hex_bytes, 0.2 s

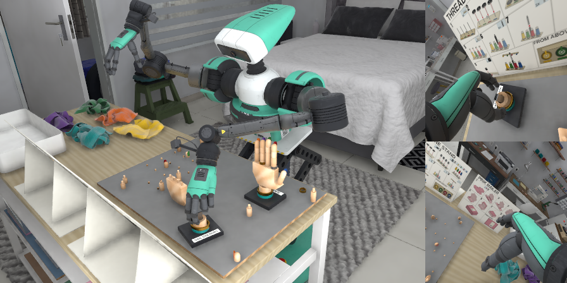R -335 319 1309, -1 100 1, -72 0 -69, 96, tips 15 -12 123, 21 106 124, 4 106 125, -13 107 122, -28 104 102. L -77 628 836, 0 100 0, 29 0 96, 53, tips 15 -13 124, 24 -81 126, 6 -81 125, -10 -40 66, -22 -39 59. Base. Camera 1512, -3 44 90, 100 6 0

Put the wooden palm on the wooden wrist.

80080080080080080000080080080080080080080080080080080080080080080085A86669580480389E8238017C48007F383A8008008228008007F67E1800800800800800800
